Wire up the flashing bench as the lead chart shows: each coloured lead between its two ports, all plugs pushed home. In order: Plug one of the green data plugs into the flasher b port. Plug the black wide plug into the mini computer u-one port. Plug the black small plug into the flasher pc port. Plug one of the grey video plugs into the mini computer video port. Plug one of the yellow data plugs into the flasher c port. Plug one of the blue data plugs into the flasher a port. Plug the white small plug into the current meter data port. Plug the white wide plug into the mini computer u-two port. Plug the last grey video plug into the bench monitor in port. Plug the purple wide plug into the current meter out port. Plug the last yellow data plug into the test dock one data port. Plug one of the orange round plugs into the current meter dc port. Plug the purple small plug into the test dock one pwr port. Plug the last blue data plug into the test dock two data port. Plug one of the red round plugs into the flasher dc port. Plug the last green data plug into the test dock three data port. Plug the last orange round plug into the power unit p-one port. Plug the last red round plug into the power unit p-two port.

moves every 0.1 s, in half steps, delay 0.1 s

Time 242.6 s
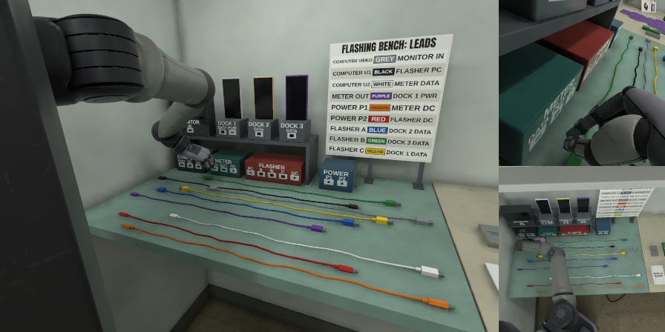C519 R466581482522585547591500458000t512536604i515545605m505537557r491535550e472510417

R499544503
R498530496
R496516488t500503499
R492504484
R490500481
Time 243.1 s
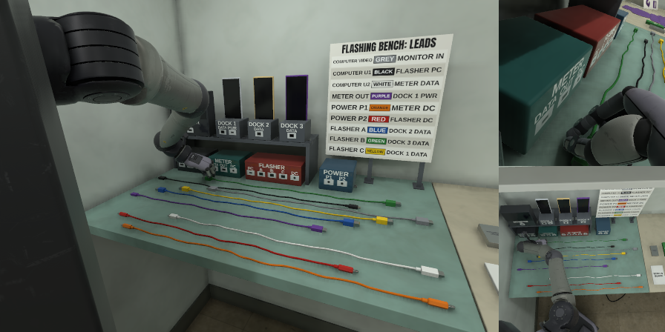C519 R466588483522585547591500458000t512536604i515545605m505537557r491535550e468515417

R492498480
R491498478
R491498478
R489498479
R489498479
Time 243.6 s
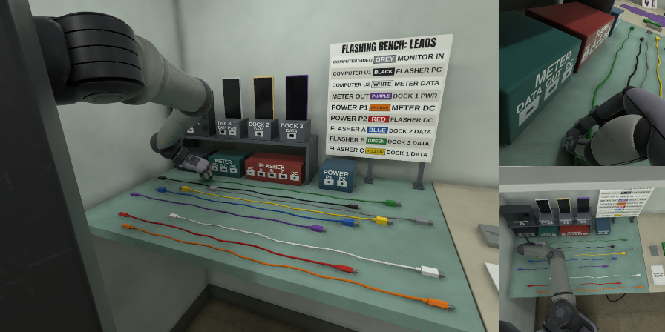C519 R464589479522585547591500458000t512536604i515545605m505537557r491535550e470515416

R489498479
R493498481
hold
hold
hold
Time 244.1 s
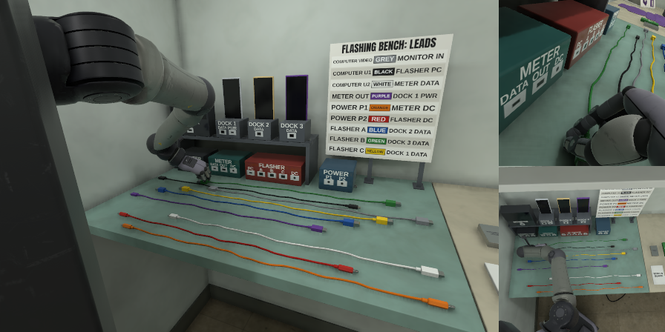C519 R463588475522585547591500458000t512536604i515545605m505537557r491535550e472514416

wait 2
R500474500
R501448502500496500500
R504428503502484499500
R506426499502472499500
R508442494504460498500
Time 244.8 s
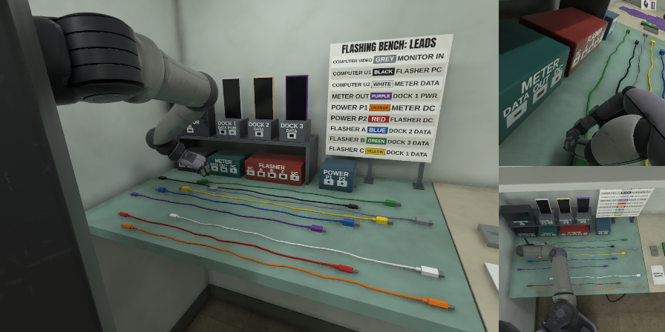C519 R463583476521585548592500460000t512536604i515545605m505537557r491535550e475511416

R507460492504454498500t501502499i500498500
R508476489504452500500t501497500i500502501m500500501r500499502
R506484490504450500500t500488500i499510501m500500503r500499504
R506488490504450500500t500483500i499515500m500500505r500499504
R506492490504450500500t500485500i498513499r500500504
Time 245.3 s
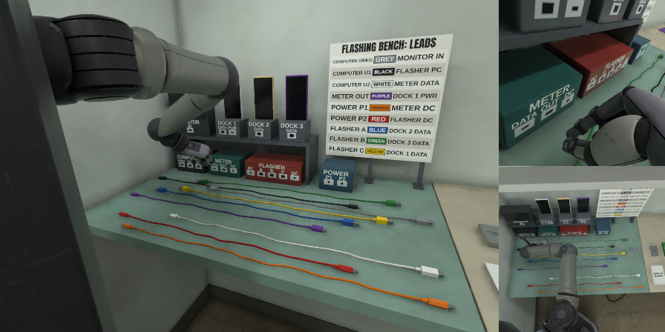C519 R464574475506584554599500489000t512533604i515547606m505537558r491534552e487504411

R506494490504450500500r500500502
R506498490504450500500
R507498492504450500500t500499500i499500500
R507498492505450502500
R507498492504450503500
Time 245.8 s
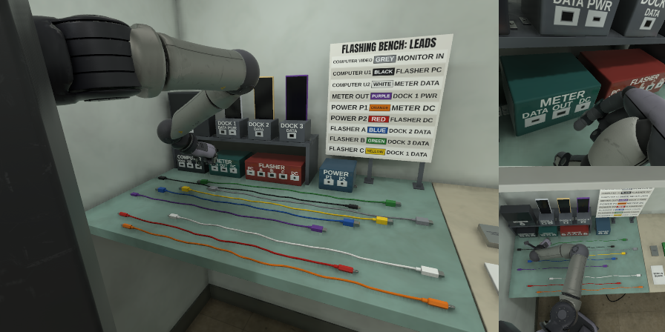C519 R465574474487582555597500524017t512519604i513560605m505537562r491534555e498502404

R507498492504450503500t500501500
R507500492504450503500t500501501
R505498493504450503500
R505498493504450503500
R505498493504450503500
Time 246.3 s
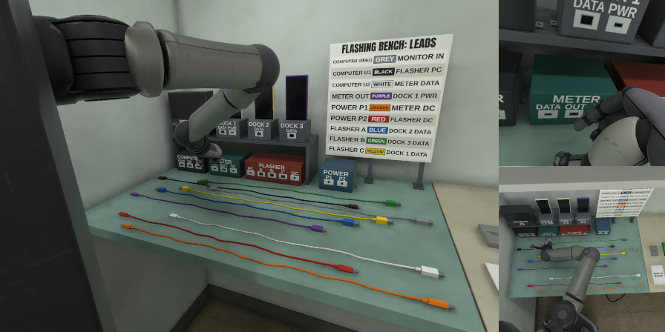C519 R466574472467580549583500555017t512519604i512560605m505537562r491534555e508501394

R506498495504450503500
R506498495504450503500
R506500495504452503500
R506506495502454504500
R506516495502464504500
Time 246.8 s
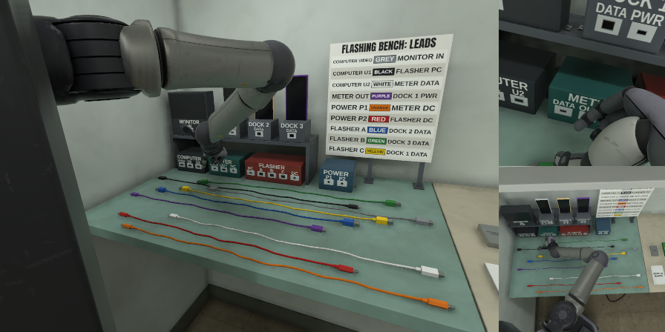C519 R466574471451579537559500580016t512519605i512560605m505537562r491534555e513500386

R503524496502472504500
R501522497501484502500
hold
hold
hold
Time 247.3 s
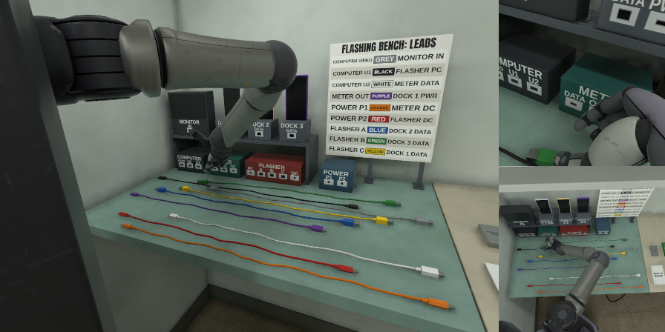C519 R467577470443578527543500590016t512519605i512560605m505537562r491534555e514500385

hold
R499504503500494500500t500501500i500499500
R498510505500486500500i501500500
R497518508500476500500t501507499i501494499r500500499
R497522508500470500500t500502500i500498500r501500500
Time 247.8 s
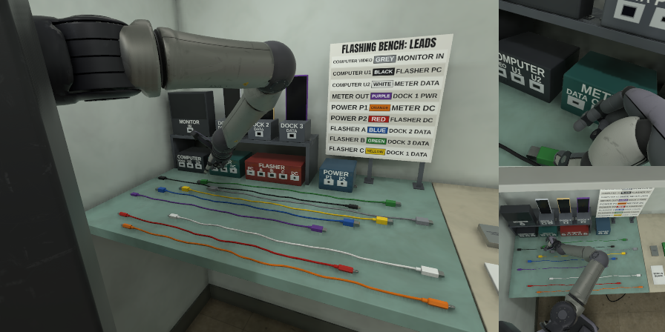C519 R467578471442578525539500592015t512520605i513559605m505537562r491534555e513500386

R500518504500476500500t500507499i500494499m500500499r500500499
Rt499498500i499501500m500500501r500500501
Rt500498500m500500501
Rm500500501
R497498499
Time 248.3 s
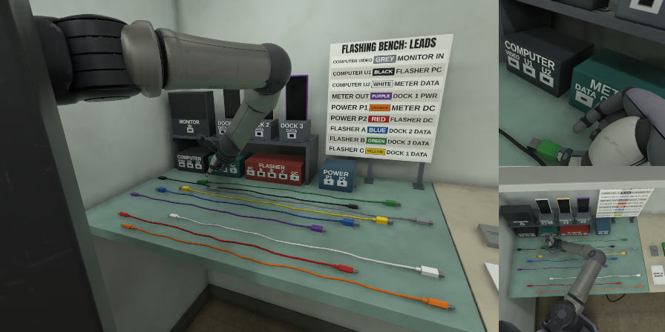C519 R467581471439578518528500596012t512523604i513557605m505537563r492534556e512501389

Re499498503
Re499498503
Re499498503
Re498498501
Re500500500
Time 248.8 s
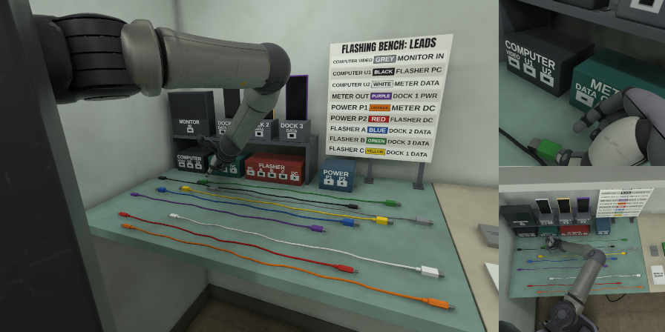C519 R467581471439578518528500596013t513522604i513557605m505537563r492534556e511501389

Re500500500
Re500500500
R499498498e500500500
hold
Rt500501500
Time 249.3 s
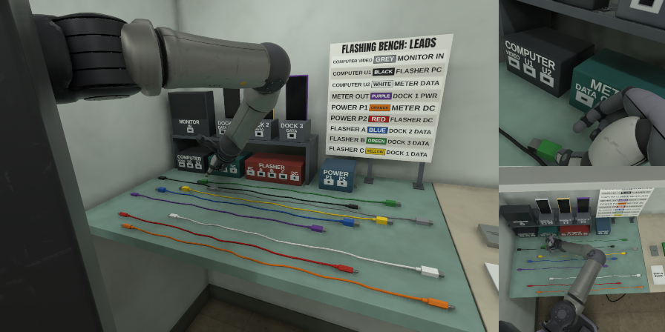C519 R467581471439578518528500596013t513522604i513557605m505537563r492534556e511501389

R496510502500494500500t500504499i500498500m500500499r500500499e495504512
R498524505499486498500t500501500i500500501e484504526
R500536504499484498500t500504500i500498500e470492547
R501542502t500498500i500501500
R493532499
